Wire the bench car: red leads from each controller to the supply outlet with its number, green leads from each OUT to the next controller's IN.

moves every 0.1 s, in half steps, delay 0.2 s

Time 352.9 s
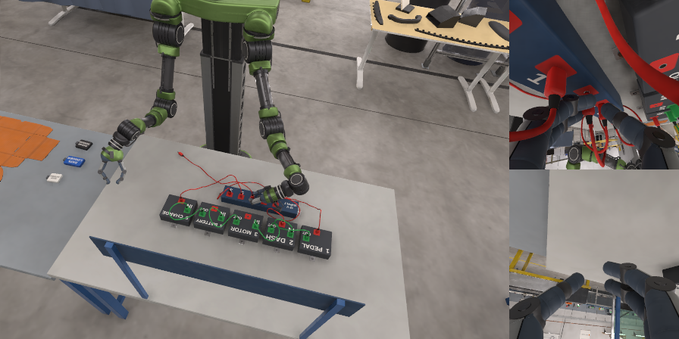C551 R366775447504570429594520526022t500480645i512519646m488519646e401769571 L523781437443575533434482427014t500517646i512492643m488480648e540742514

Li500503500m500501500
Li500509498m500499501
hold
Li500505499
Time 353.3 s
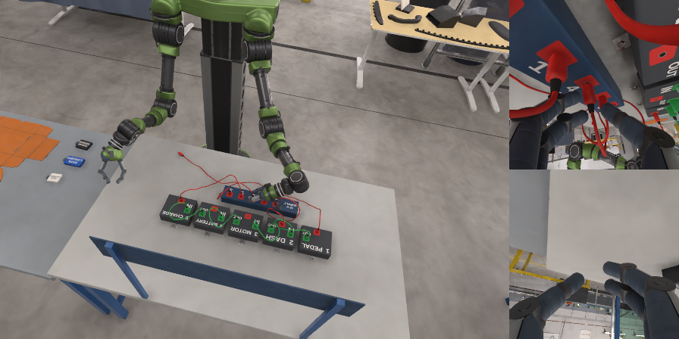C551 R365775448504570429594520526022t500480645i512519646m488519646e401769571 L522778438443574534434482427017t500516646i512478648m488486646e540743515

hold
Li500503499
L497496504i500503499
Li500504499
hold
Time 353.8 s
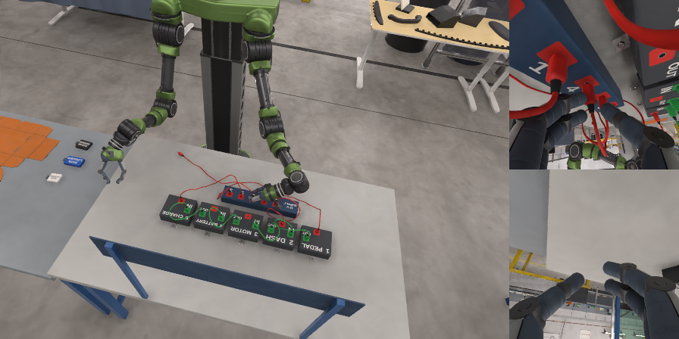C551 R366775448504570429594520526022t500480645i512519646m488519646e401769571 L522779438442574534434482427015t500516646i512483647m488485646e540743515

hold
Lt500495500i500502499m500504500
Li500501500
Lt500495500m500505500
Lt500495500m500505500
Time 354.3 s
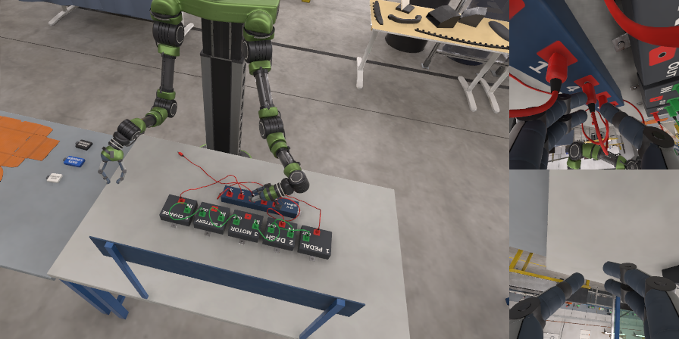C551 R366775448504570429594520526022t500480645i512519646m488519646e401769571 L522778438443574534434482427015t500516646i512483647m488485646e540743515

Lt500495500m500505500
L497498504t500495500m500505500
Lt500499500m500501500
Lt500493497i500508498m500505498
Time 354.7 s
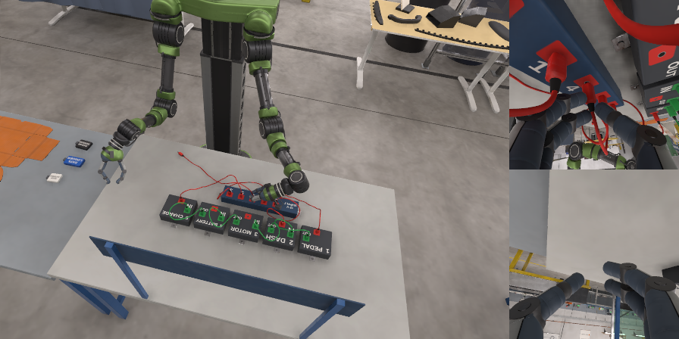C551 R366775448504570429594520526022t500480645i512519646m488519646e401769571 L522778438443574534434482427005t500509646i512483647m488491647e540743515

Lt500487494i500513496m500510496
Lt500484492i500515495m500513495
hold
hold
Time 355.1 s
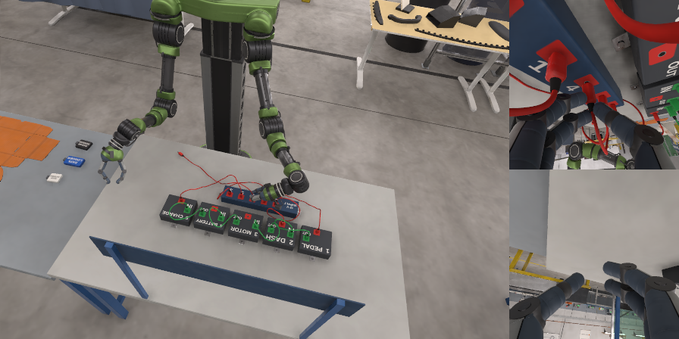C551 R366775448504570429594520526022t500480645i512519646m488519646e401769571 L522778438443574534434482427002t500507646i512483647m488493647e540743515

Lm500511495
L498500502
L498502502
L498506502
L498510502
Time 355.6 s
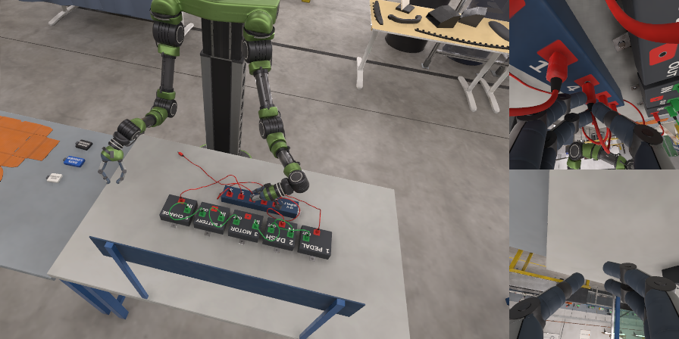C551 R366775448504570429594520526022t500480645i512519646m488519646e401769571 L522778438443575534434482427001t500506645i512483647m488494647e540743515

hold
hold
hold
hold
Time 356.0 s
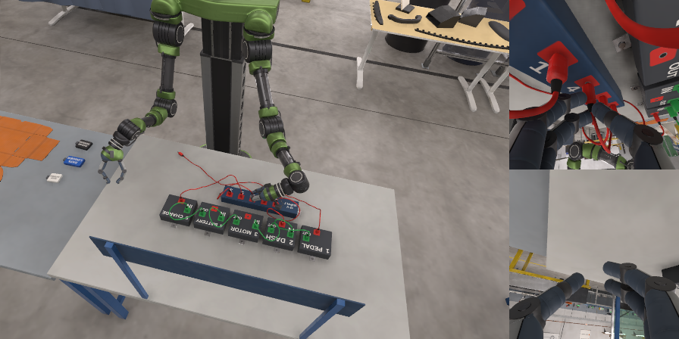C551 R366775448504570429594520526022t500480645i512519646m488519646e401769571 L522779438443574534434482427000t500506645i512483648m488494646e540742514

hold
L495512503
L495518505
L495522505
L497526506
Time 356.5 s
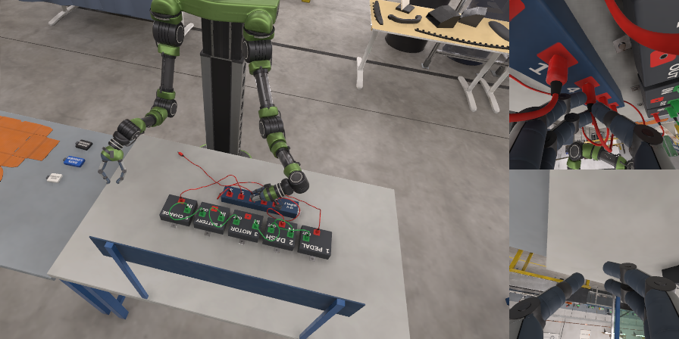C551 R366775448504570429594520526022t500480645i512519646m488519646e401769571 L522779438443574534434482427000t500506645i512483648m488494646e540742514

L499526504
L501524504
L501522506
L497522507
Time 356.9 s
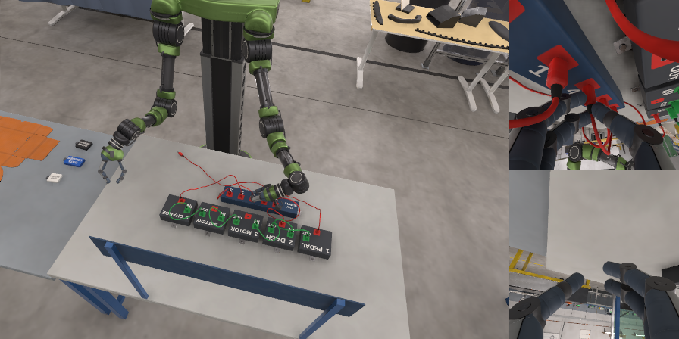C551 R365775448504570429594520526022t500480645i512519646m488519646e401769571 L522780438443574534434482427000t500505644i512483648m488494646e540742514

L495522505
L493522503
L495522503
L497522504
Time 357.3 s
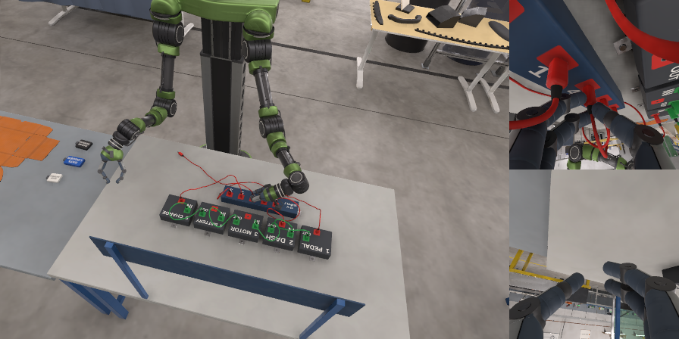C551 R365775448504570429594520526022t500480645i512519646m488519646e401769570 L522780438443575534434482427000t500506644i512483648m488494646e540742514

hold
hold
L499508504t500487494i500516494
R502500500502500502500 L501496504t500494497i500512496m500505497
R502496513503500505500 L506488509500498502500t500506500i500504498m500495500
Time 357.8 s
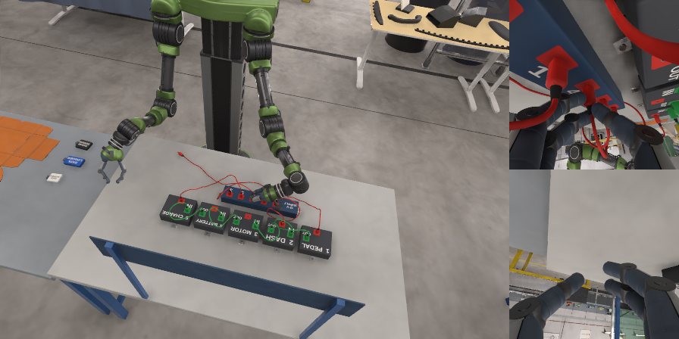C551 R365775448505570429594520526022t500480645i512519646m488519646e401769570 L522780438443575534434482427000t500505644i512482648m488494646e540742514

R503492529508498512500 L517482516498498502500t500514501i500499499m500488500
R505486550514494521500 L537464528496498501500t500515501i500498499m500487500
R506480566521492528500 L556444539492498500500t500512501m500489500
R506478576528490534500 L571424546487496495500t500505501m500495501
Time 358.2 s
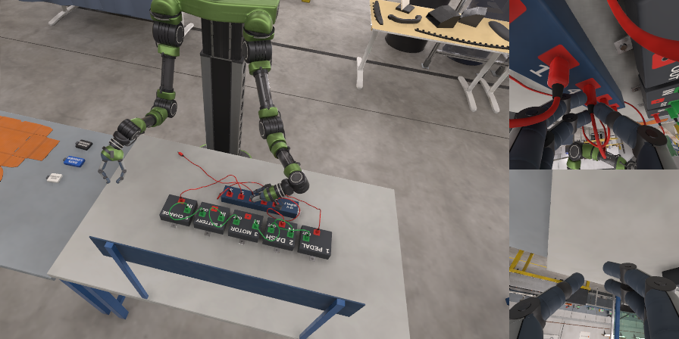C551 R365775449503571430594522526022t500480645i512519646m488519646e401769571 L523779438442574534434482427006t500511644i512484647m488490646e540744515

R507476579532490537500 L580412548479494492500
R507478581536490537500 L585402547472492486500t500499500
R507478581536488535500 L583400545469492484500
R507478581538488536500 L570406536465490483500
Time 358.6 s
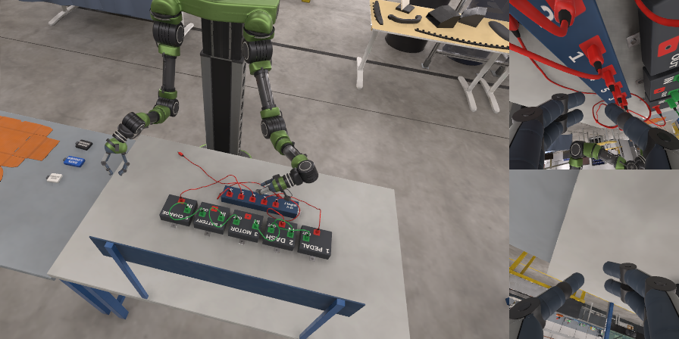C551 R366772459494579439588533534022t500480645i512519646m488519646e403771575 L532770444443577528435478427024t500522646i512481647m488480647e544747520

R506478583538488534500 L556418527463488483500
R507478581539488532500 L543432519461488482500
R507478581541488532500 L536440513461486482500
R507480581541488530500 L534448515461484482500
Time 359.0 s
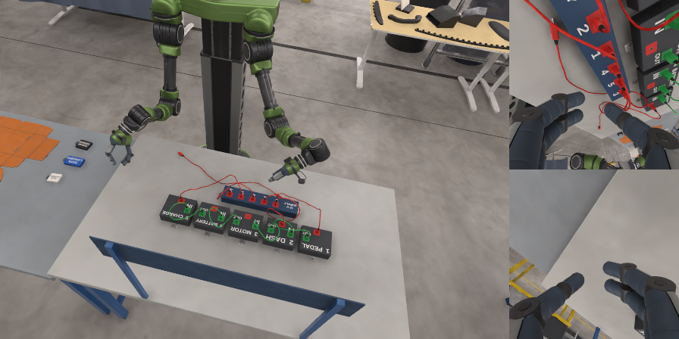C551 R367769470483586452580541545022t500480645i512519646m488519646e405772578 L543757449448584513437472428023t500521645i512481647m488480647e548751526

R508480583541488528500 L535454517461482482500
R508480583544488527500 L537466521461482482500
R508480583544488527500 L538476524463480483500
R506482583544488525500 L534488523470482486500
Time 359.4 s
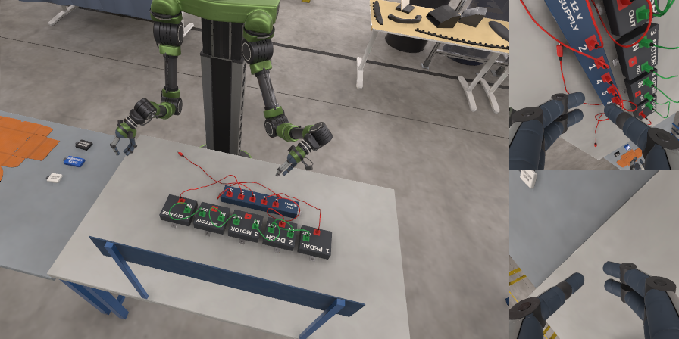C551 R368766484469591472568542560022t500480645i512519646m488519646e407773580 L550748450457590488439462430023t500521645i512481647m488480647e550754531

R505482580543488522500 L529494520478484490500
R505486568537490519500 L518498514
R504488552530492514500 L508500510493494497500
R502492533
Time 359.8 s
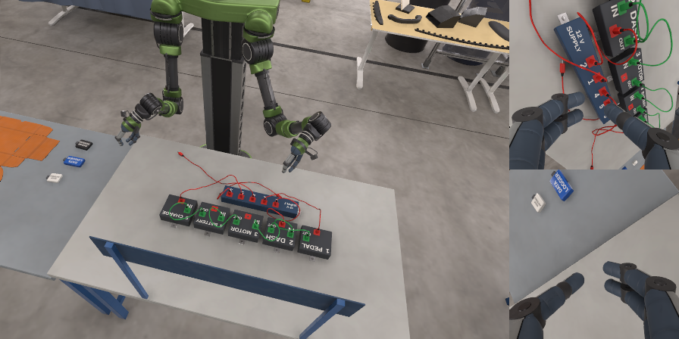C551 R369763495459590488559537572022t500480645i512519646m488519646e409774582 L556745453466589470442455432023t500521645i512481647m488480647e549759538

hold
hold
hold
hold
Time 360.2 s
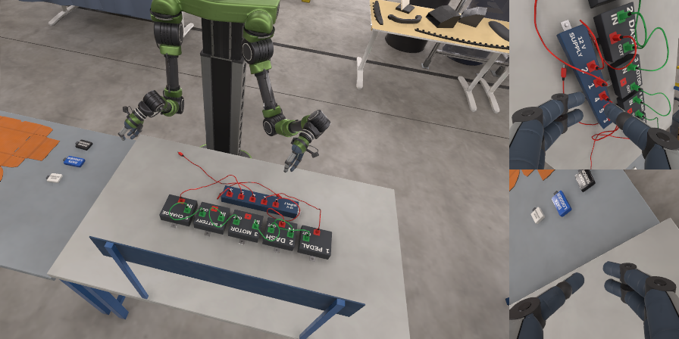C551 R370761503452588499553530579022t500480645i512519646m488519646e409774583 L557745454469588465444453432023t500521645i512481647m488480647e549760540

hold
hold
R498500502
R498502502
hold
hold
R497500504
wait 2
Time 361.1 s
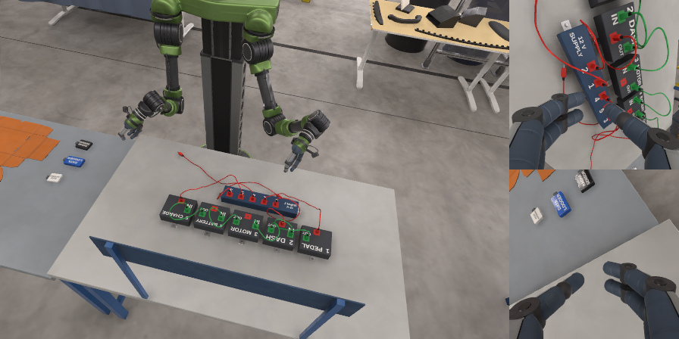C551 R370762504452588500553529579022t500480645i512519646m488519646e409774583 L557745454469588465444453432023t500521645i512481647m488480647e548760540

B500503500
B500511500
B500523500
B500535500
B500545501
B499553501
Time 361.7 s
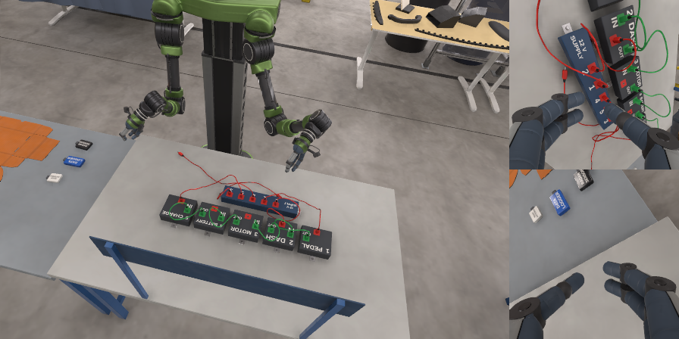C551 R371762503452588500553529579022t500480645i512519646m488519646e413774582 L559744453469588465444453432023t500521645i512481647m488480647e553760539

B499558501
B500561500
B500561500
B500559500
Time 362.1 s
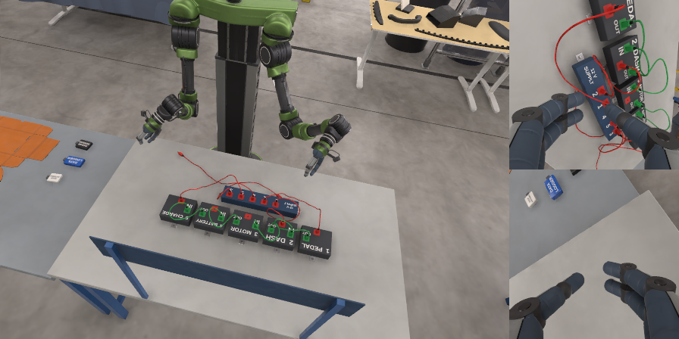C551 R394762498452588500553529579022t500480645i512519646m488519646e434774578 L582745449469588465444453432023t500521645i512481647m488480647e573760535

B499554501
B500546501
R495500503500500500500 B500536500
B500525500
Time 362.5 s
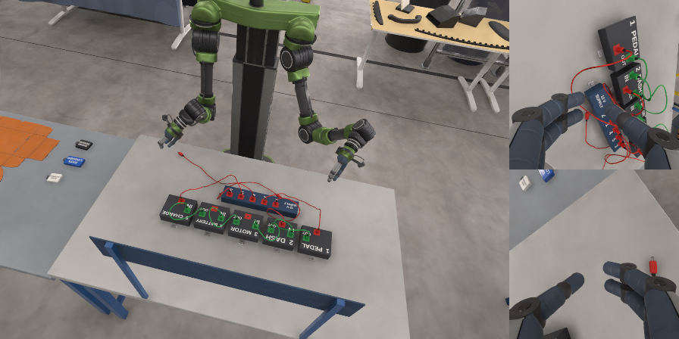C551 R419762493452588500553529580022t500480645i512519646m488519646e458774573 L607745443469588465444453432023t500521645i512481647m488480647e597760529

B500514500
hold
hold
hold
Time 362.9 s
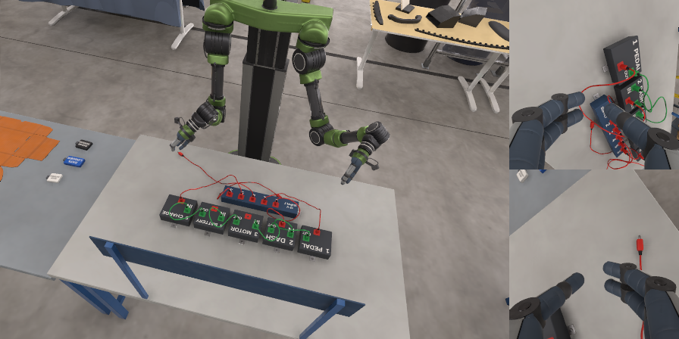C551 R430762490452587500553529580022t500480645i512519646m488519646e469774570 L618745441469588465444453431023t500521645i512481647m488480647e608761527

hold
hold
R503502507506500501500
R497508514512498502500
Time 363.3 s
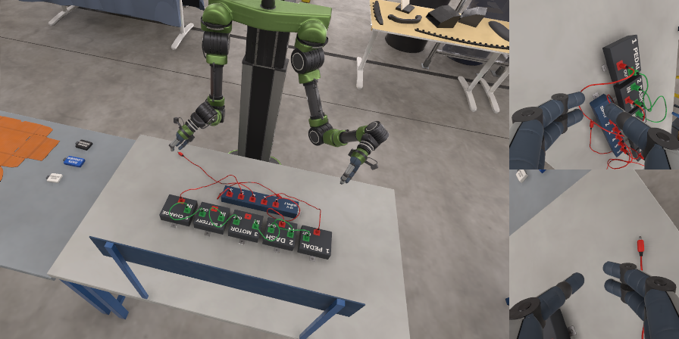C551 R429762491452588500553529580022t500480645i512519646m488519646e469774570 L617745441469588465444453432023t500521645i512481647m488480647e608760527

R495518524524496505500
R496526532533494508500 L495496503
R499532536541494510500
R501534539545494509500
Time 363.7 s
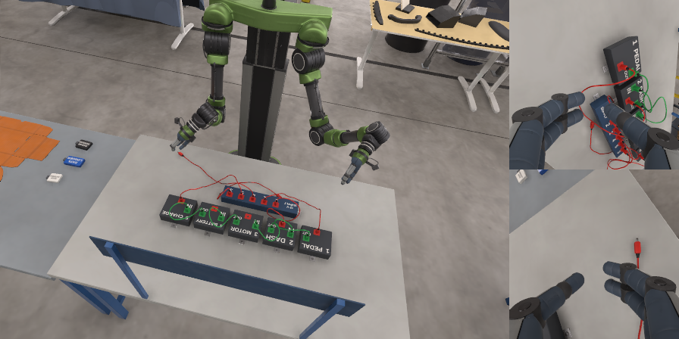C551 R430763492451587504552526581022t500480645i512519646m488519646e469774570 L618745441469588465444453432023t500521645i512481647m488480647e609760527

R500534541547492509500
R500534541548492507500
R498534540548492507500
R498534540548492507500
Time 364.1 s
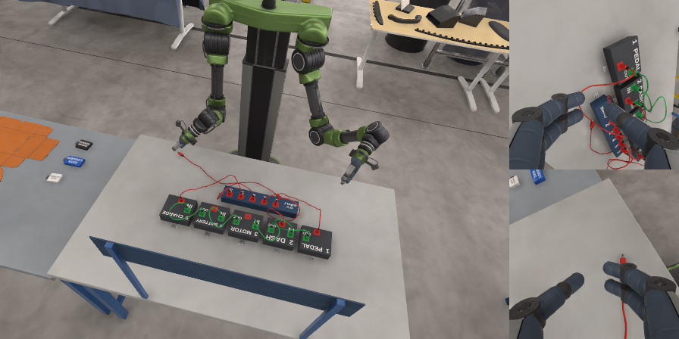C551 R429768497446582521548510587022t500480645i512519646m488519646e470774571 L618745441469588465444453432023t500521645i512481647m488480647e608760527

R498534540548492507500
R500534541546492505500
R499538536542494504500
R500544531534496503500
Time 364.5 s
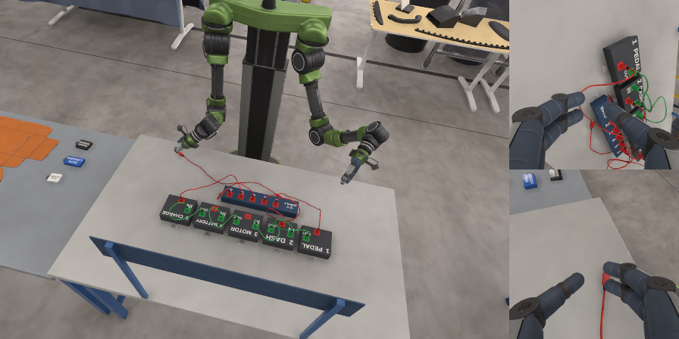C551 R429773504442572538544489589022t500480645i512519646m488519646e470775573 L618745441469588465444453432023t500521645i512481647m488480647e608760527

R498544522524496503500
R499538514514498501500
R498526508
hold
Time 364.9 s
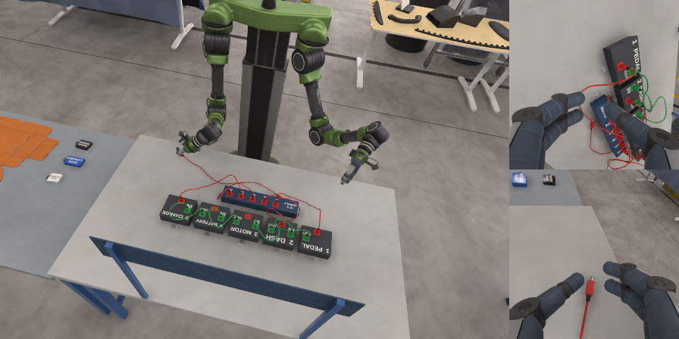C551 R429778508439562549542474587022t500480645i512519646m488519646e471775575 L618745441469588465444453432023t500521645i512481647m488480647e608760527

hold
hold
hold
R497518504498498500500
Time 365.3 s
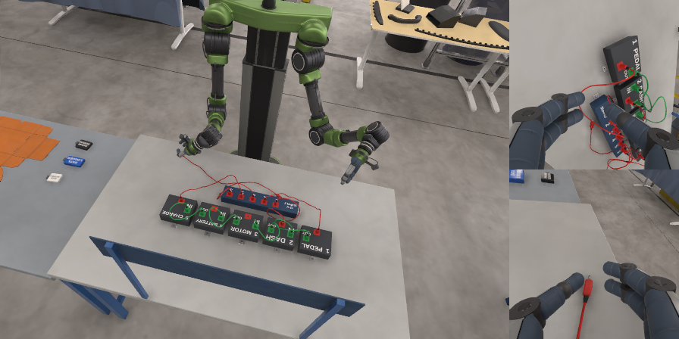C551 R429782509438560551542470586022t500480645i512519646m488519646e471775576 L618745441469588465444453432023t500521645i512481647m488480647e608760527

R497536506498496500500
R497554506498494500500
R497562506500494500500
R497558504
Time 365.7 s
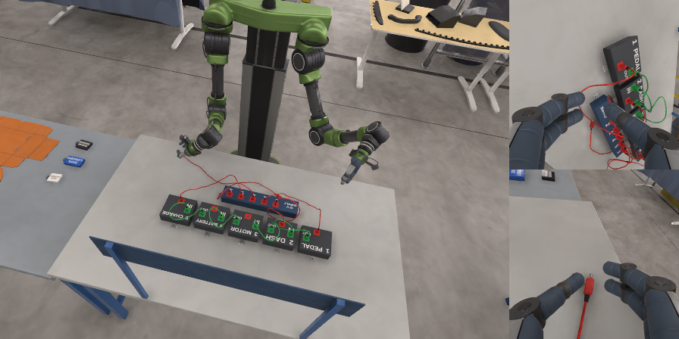C551 R429785510438560550541470586022t500480645i512519646m488519646e471776578 L618745441469588465444453432023t500521645i512481647m488480647e608760527

R497550504t500503500i500496500m500497500
R497536504t500504500i500495500
R498522502m500496500
R497512504t500504500i500495500m500496500
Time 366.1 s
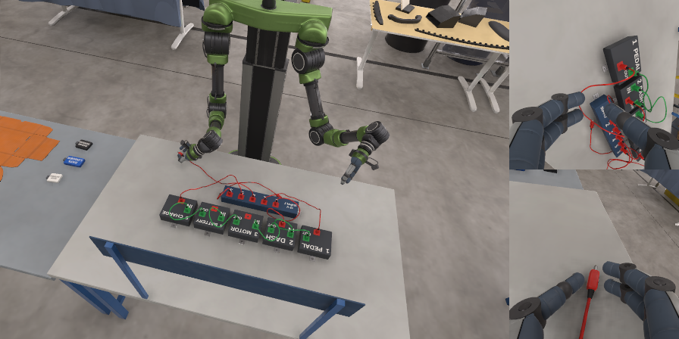C551 R429794510437560549539470587020t500481645i512518647m488518646e471776581 L618745441469588465444453432023t500521645i512481647m488480647e608760527

Rt500504500i500495500
Rt500504500i500495500m500496500
R500500502t500504501i500495500m500496501
Rt500502500i500495500
